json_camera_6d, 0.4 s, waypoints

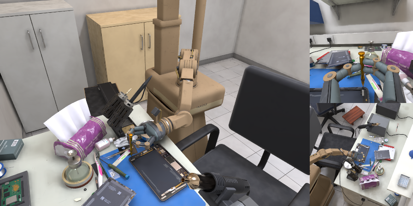R -79 125 702, -81 31 -50, -59 -45 67, 2, tips 0 -7 107, 10 9 110, -10 9 110. Camera 1337, 0 -83 -55
{"arm": {"position": [-0.079, 0.125, 0.702], "rotation": [0.019, -0.840, -0.543, -0.586, -0.449, 0.675], "gripper": 0.002, "thumb": [0.000, -0.007, 0.107], "index": [0.010, 0.009, 0.110], "middle": [-0.010, 0.009, 0.110]}}

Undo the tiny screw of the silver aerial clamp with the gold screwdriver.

{"arm": {"position": [-0.079, 0.126, 0.702], "rotation": [0.009, -0.839, -0.543, -0.804, -0.330, 0.496], "gripper": 0.000, "thumb": [0.000, 0.008, 0.089], "index": [0.010, -0.002, 0.105], "middle": [-0.010, -0.004, 0.104]}}
